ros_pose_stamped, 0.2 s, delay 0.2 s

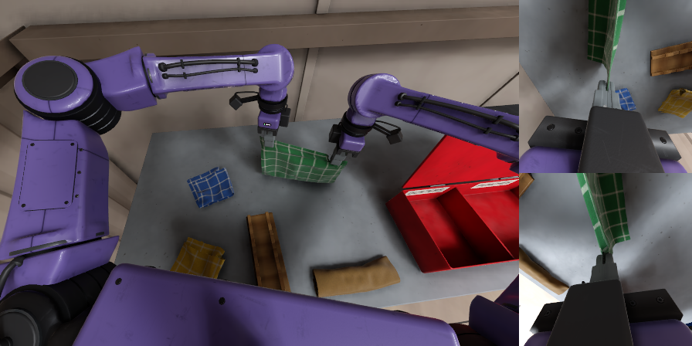R 487 -162 172, 1 0 -100, 100 -9 1, 2. L 501 39 200, 1 0 -100, -100 9 -1, 2. Base. Head 9 56. Camera 120 11 601, 55 8 -83, 15 -99 0
right_pose: {position: {x: 0.4869, y: -0.1616, z: 0.1716}, orientation: {x: 0.738, y: 0.675, z: 0.003, w: 0.002}}
right_gripper: {position: 0.0025}
left_pose: {position: {x: 0.5014, y: 0.0389, z: 0.2003}, orientation: {x: -0.676, y: 0.737, z: -0.002, w: 0.003}}
left_gripper: {position: 0.0020}
base: {forward: 0.0000, left: 0.0000, turn_left: 0.000}
head: {pan: 0.151, tilt: 0.978}

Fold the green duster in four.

right_pose: {position: {x: 0.4452, y: -0.1591, z: 0.1429}, orientation: {x: 0.737, y: 0.675, z: 0.001, w: 0.002}}
right_gripper: {position: 0.0018}
left_pose: {position: {x: 0.4572, y: 0.0430, z: 0.1703}, orientation: {x: -0.676, y: 0.737, z: 0.000, w: 0.002}}
left_gripper: {position: 0.0030}
head: {pan: 0.151, tilt: 0.976}
